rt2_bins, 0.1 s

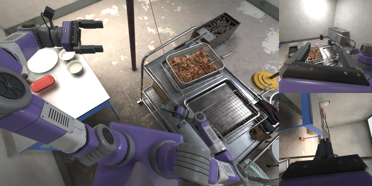R 320 -84 86, 19 98 -11, 5 10 99, 5. L 383 223 555, 27 -96 -7, -96 -26 -12, 94. Camera 27 10 928, 40 7 -92, 18 -98 0

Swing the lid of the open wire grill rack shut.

0 138 138 129 129 128 122 240 128 128 128 128 128 128 0
